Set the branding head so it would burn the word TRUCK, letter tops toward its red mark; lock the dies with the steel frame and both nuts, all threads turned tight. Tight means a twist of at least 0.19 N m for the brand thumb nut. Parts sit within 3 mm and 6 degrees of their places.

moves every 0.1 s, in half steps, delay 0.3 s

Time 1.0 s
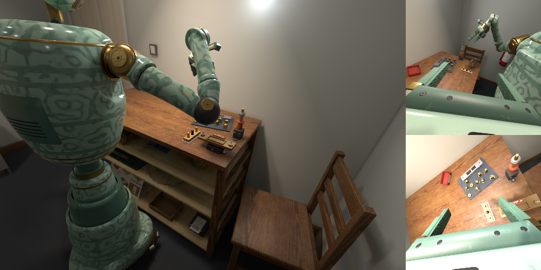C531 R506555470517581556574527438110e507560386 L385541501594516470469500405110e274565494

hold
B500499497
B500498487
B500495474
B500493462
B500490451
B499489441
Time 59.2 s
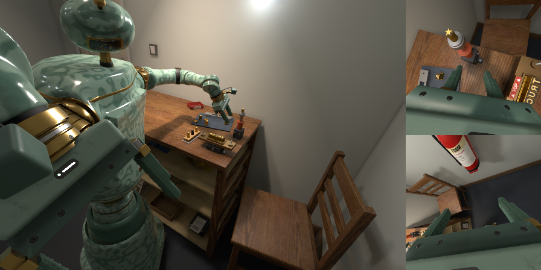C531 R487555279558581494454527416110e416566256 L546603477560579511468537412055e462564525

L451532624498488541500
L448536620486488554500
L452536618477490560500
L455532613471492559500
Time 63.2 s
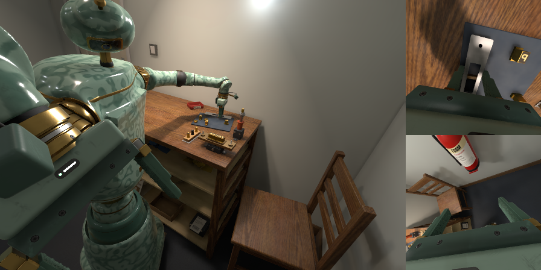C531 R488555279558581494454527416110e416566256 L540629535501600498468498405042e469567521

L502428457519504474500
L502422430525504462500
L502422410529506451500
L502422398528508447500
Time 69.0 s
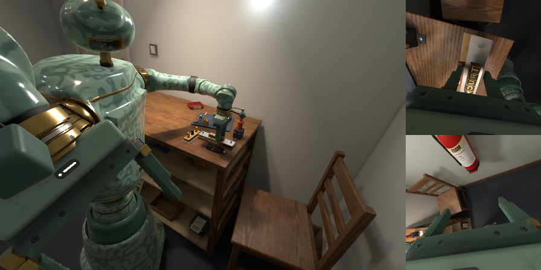C531 R488555279558581494454527416110e416566257 L529615439500600499449499414049e491568500

L498470582497482454495
L496482611500476441500
L494486626505472434490
L499486631509470445500
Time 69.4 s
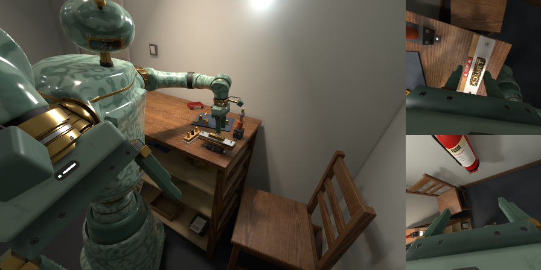C531 R488555279558581494454527416110e416566257 L529606448521598498457507410048e483566511

L505484629509468462500
L481500618505468485500
L441524602499468504500
L414538590491468528500
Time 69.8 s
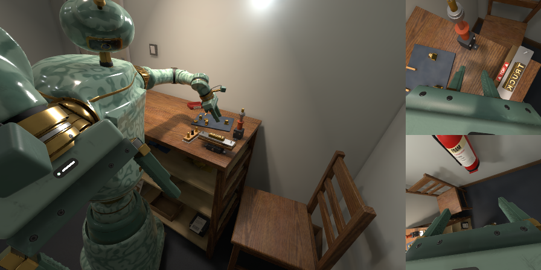C531 R487555279558581494454527416110e416566257 L529603474556582511484523404038e457564527

L406542590483468548500
L410542589473470558500
L416538588469472559500
L431534573471478549500
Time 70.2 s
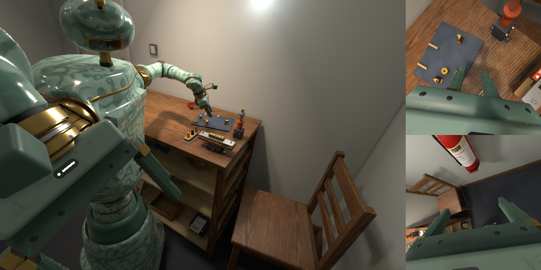C531 R487555279558581494454527416110e416566256 L514610495538591517503518402038e438556532

L451534549480484531500
L473532526489490516500
L488528511
L496518501498500502500
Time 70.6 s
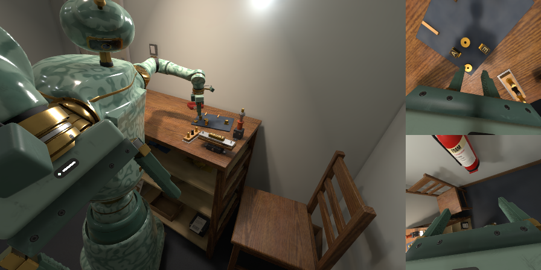C531 R487555279558581494454527416110e416566256 L500618511504600502516501401038e430552533

hold
L500500500
hold
hold
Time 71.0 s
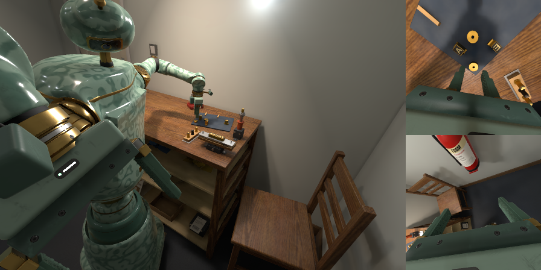C531 R487555279558581494454527416110e416566257 L498622512500600499518499402038e430552533

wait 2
L498514498
L495530497
L496536499
L498532500
L500524500
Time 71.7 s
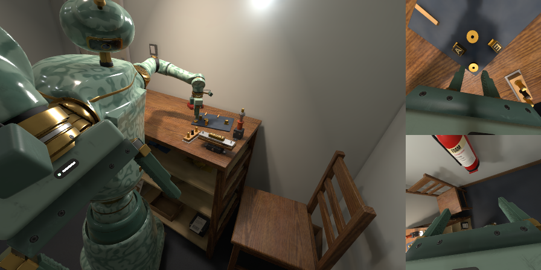C531 R487555279558581494454527416110e416566257 L498625512500600500518500402038e431553533

L498518500
L500510500
L500504500
hold
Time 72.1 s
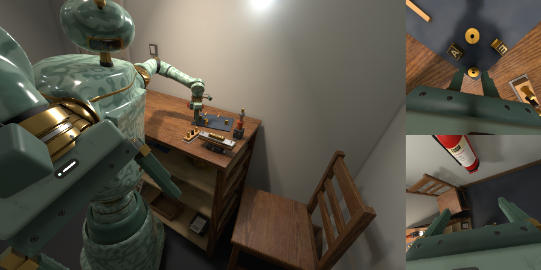C531 R487555279558581494454527416110e416566257 L498631512500600500518500402038e432554533

hold
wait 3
L500498500500500500462
hold
hold
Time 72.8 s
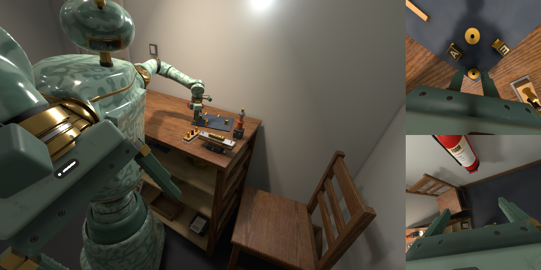C531 R487555279558581494454527416110e416566257 L498631512500600500518500402038e432554533

hold
L500490500
L500472500
L502458498502498498500
L504450497505496495500
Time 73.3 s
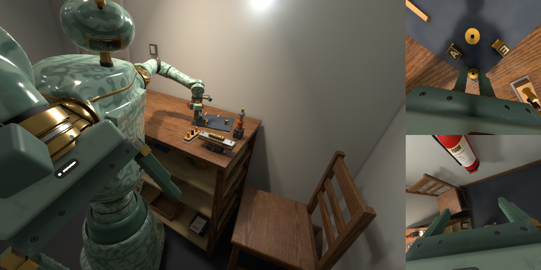C531 R487555279558581494454527416110e416566257 L498631512500600500518500402025e432554533

L522446486510492488500
L548446466514488477500
L575452446517486464500
L593458435519482449500
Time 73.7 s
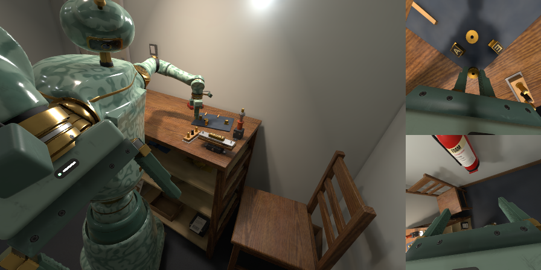C531 R487555279558581494454527416110e416566256 L499622511503600502520502402025e430552533

L604462428513482440500
L610460427504482438500
L615458432495484444500e574534483
L617458444487484456500
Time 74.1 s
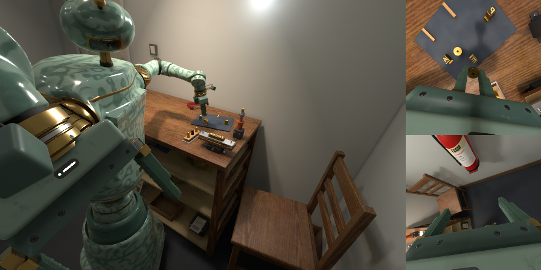C531 R487555279558581494454527416110e416566256 L513613501526595514531506405025e437556532

L596464438480486471500
L559476415473486485500
L519490392468486504500
L488506380467486527500
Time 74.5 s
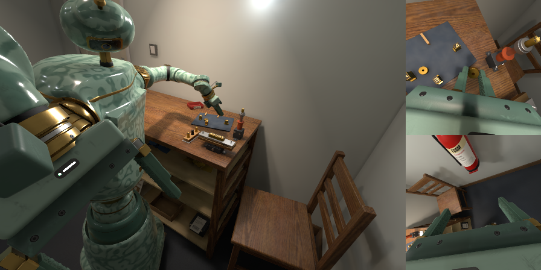C531 R487555279558581494454527416110e416566256 L536604487558579518542489410025e453563529

L479516372468484545500
L482518369472482556500
L488514370481482559500
L491510373491482557500e602482386
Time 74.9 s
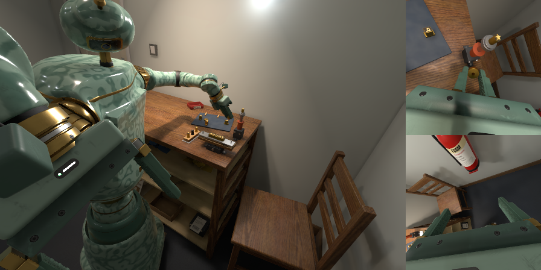C531 R487555279558581494454527416110e416566256 L542603463551586505555472421025e475570516

L495510395497484545500e578474399
L497516425500488531500e550482423
L498524458501492516500
L498526482501496506500
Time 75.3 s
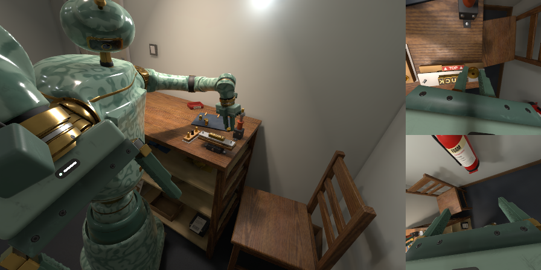C531 R488555279558581494454527416110e416566257 L539606436512599499573491433025e496567494

L499520496
L500508502500500500500
hold
hold
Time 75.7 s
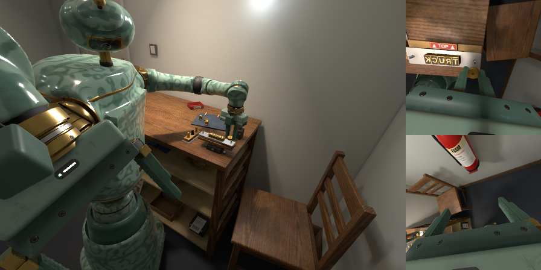C531 R487555279558581494454527416110e416566257 L539611428500600500577500437025e499568487

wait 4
L500500502
L503500505
L506500509
L506500509
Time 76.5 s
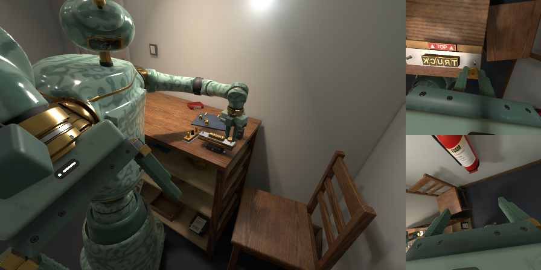C531 R487555279558581494454527416110e416566257 L539611428500600500577500436025e499568487

L506500509
L506500509
L506502509
L503506505
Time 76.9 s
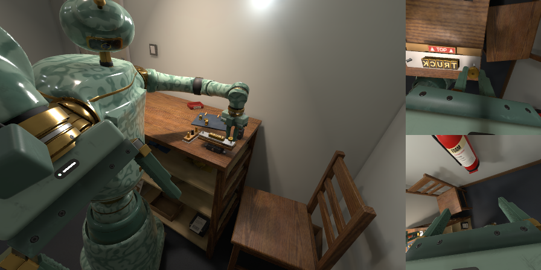C531 R487555279558581494454527416110e416566257 L540611430500600500577500437025e499568488

L500508502
L500510500
L500510500
L498510500
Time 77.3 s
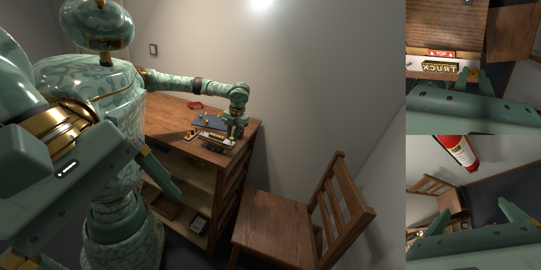C531 R487555279558581494454527416110e416566257 L542613431500600500577500436025e498568489

L498510500
L498512500
hold
L500500500
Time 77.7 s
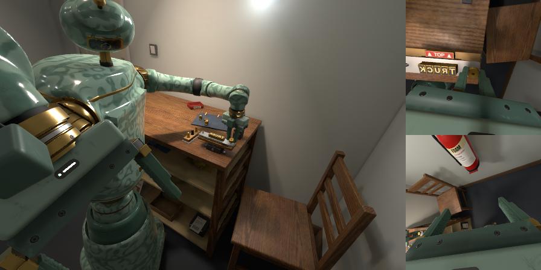C531 R487555279558581494454527416110e416566257 L542615431500600500577500436025e498570489

hold
hold
hold
hold
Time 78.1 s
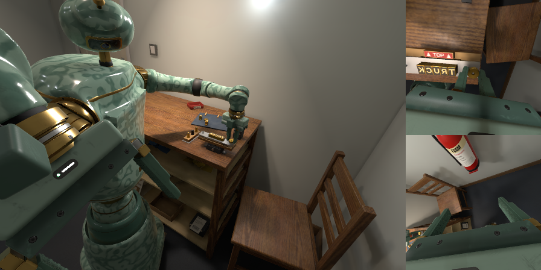C531 R487555279558581494454527416110e416566257 L542615431500600500577500436025e498570488

hold
L498500500500550500500
L498500500500598500500
L498500502500620502500
L498500502500622502500
L498498502500622502500
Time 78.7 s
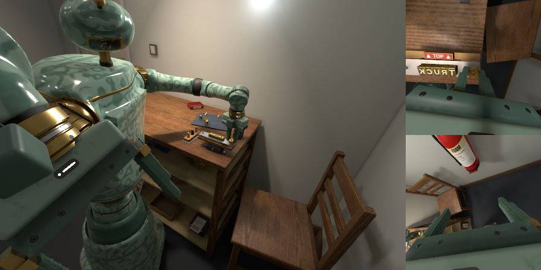C531 R487555279558581494454527416110e416566257 L542615431501600500560499420025e498567489

L498498502500620500500
L499498504500620500500
L499498504500622500500
L499498504500622500500e502482500
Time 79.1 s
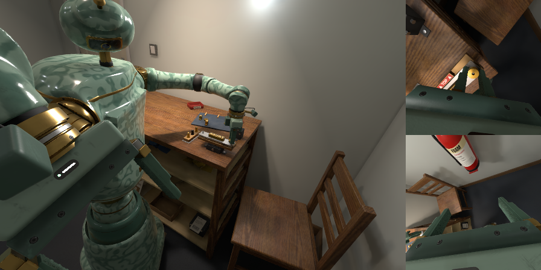C531 R487555279558581494454527416110e416566257 L542615431500600500476500403025e499561490

L499498504502622500500
L501498506502620500500
L501498506502622500500
L501498506502620500500
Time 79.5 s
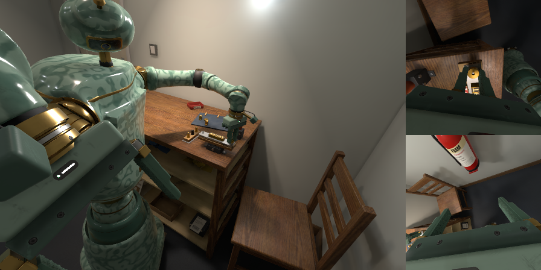C531 R487555278558581494454527416110e416566256 L541615430501600499410500457025e499557490

L501498506502622500500
L503498505502620500500
L503498505502622500500
L503498505502620500500
